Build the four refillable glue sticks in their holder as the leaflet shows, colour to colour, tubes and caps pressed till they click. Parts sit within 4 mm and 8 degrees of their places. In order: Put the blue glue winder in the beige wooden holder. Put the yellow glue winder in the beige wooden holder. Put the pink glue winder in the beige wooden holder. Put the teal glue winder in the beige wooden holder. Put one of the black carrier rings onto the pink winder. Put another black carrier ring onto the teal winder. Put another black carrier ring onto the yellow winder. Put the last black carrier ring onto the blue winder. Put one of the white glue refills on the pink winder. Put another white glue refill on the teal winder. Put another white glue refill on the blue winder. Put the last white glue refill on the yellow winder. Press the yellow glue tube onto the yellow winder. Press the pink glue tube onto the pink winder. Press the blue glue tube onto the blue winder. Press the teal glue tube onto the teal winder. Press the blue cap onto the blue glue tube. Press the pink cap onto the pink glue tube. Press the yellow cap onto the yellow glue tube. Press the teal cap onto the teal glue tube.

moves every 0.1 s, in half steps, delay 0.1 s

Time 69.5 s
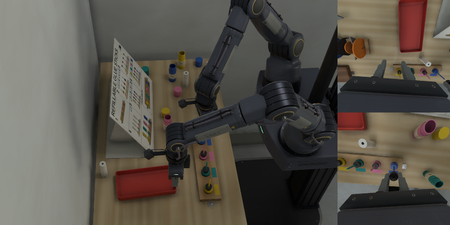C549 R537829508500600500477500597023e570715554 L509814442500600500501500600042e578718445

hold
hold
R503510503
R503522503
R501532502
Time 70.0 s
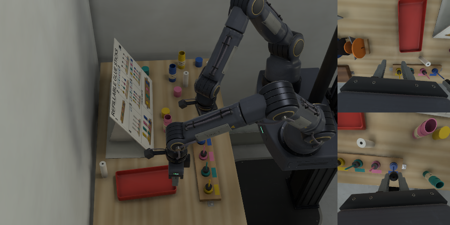C549 R537831509500600500476500597023e570716554 L509814442500600500501500600042e578718446

R501540502
R501558502
R501570502
R501554502
R503528503498500501519
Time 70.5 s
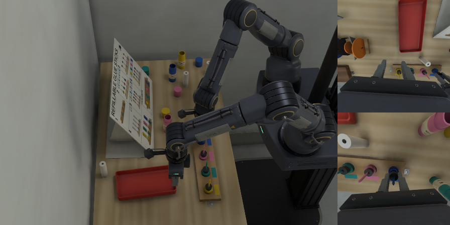C549 R537846509501600500477500597023e564723548 L509814442500600500501500600042e578718446

R503510503
hold
hold
hold
hold
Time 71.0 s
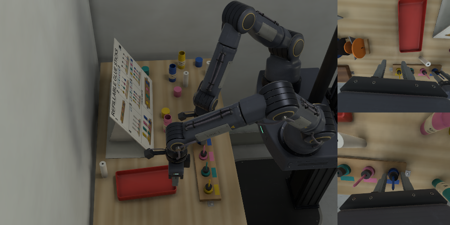C549 R537848509500600500477500597042e563725546 L509814442500600500501500600042e578718446

R501492502
R501466502
R503438503
R502416514
R498406531502502499500
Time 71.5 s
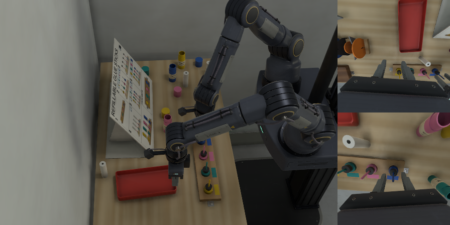C549 R537839509500600500477500597042e566721549 L509814442500600500501500600042e578718446

R492432562502506499500
R486462591500510500500
R484486608500512500500
R484498608500510500500
R486502610500510500500
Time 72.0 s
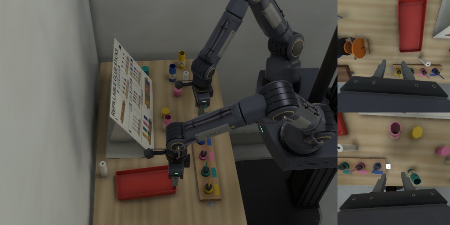C549 R534826530500600500484500599042e572711567 L509814442500600500501500600042e578718446

R486504610502510499500
R484504611502510499500
R484504611500512500500
R484504611501512502500
R484504608501510502500
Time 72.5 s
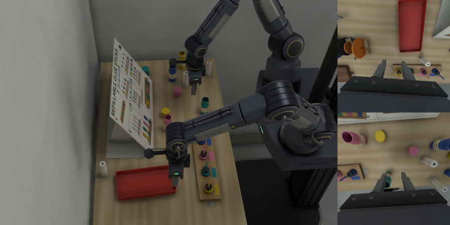C549 R529828560500600500494501600042e574710583 L509814442500600500501500600042e578718446

R483506606500510500500
R485510602500510500500
R489512588501510502500
R492512565501506502500
R494512542500504500500
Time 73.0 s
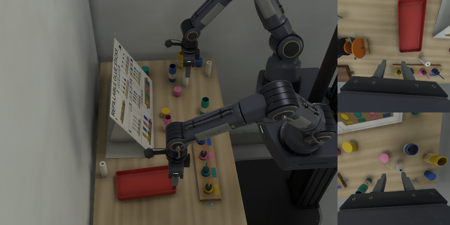C549 R524830587500600500503500600042e575711595 L509814443500600500501500600042e578718446

R497510521
R501506507
R503500503
hold
hold
hold
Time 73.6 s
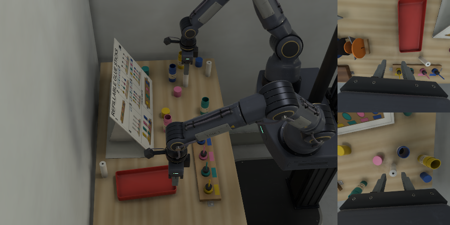C549 R524832591500600500504500600042e574713598 L509814443500600500501500600042e578718446

hold
R502500499
R502500496
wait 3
R502532499
R502562496
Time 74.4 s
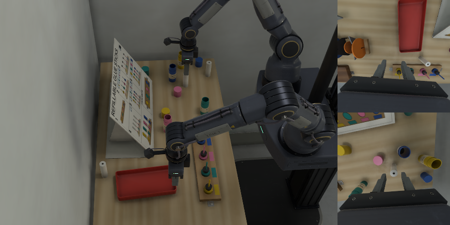C549 R524832591500600500504500600042e573713598 L509814443500600500501500600042e578718446

R502560499
R502538499
R503518500
R503504500
hold
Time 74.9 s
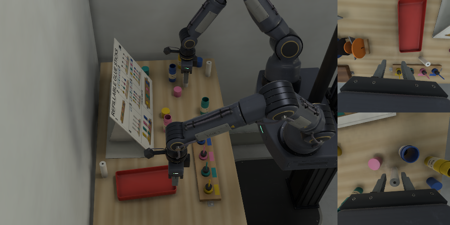C549 R524845590500600500504500600042e565719596 L509814443500600500501500600042e578718446

R502498499500500500460
R502498499500500500460
R501498502500500500460
R501498502500500500464
hold
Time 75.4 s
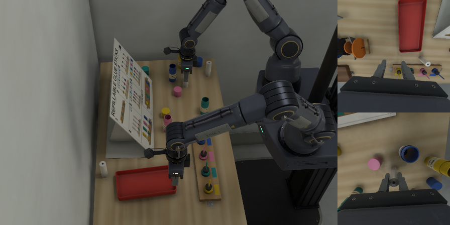C549 R524845590500600500504500600021e565719596 L509814443500600500501500600042e578718446

hold
R502494499
R502470496
R504444489
R507422471500498500500
R509418453500496500500
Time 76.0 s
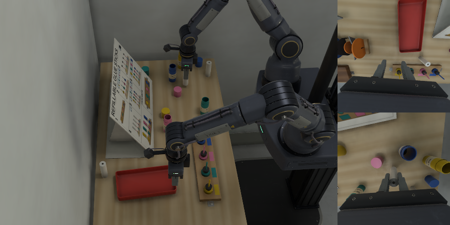C549 R524838589500600500504500600021e569716596 L509814443500600500501500600042e578718446

R511426436500494500500
R513438423500494500500
R516450410500492500500e519482476
R516462405500492500500e506490474
R515472400500492500500
